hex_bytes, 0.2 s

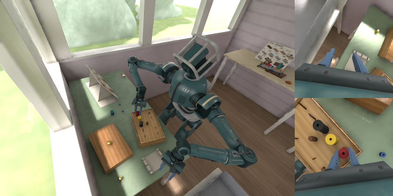R -13 857 690, -8 93 -36, -98 0 21, 28. L 161 790 228, -27 92 -28, -75 -1 67, 56. Base. Camera 949, 5 70 71, 100 -8 0

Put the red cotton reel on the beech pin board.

8008008008008008009C88008008008008008007E0800800800
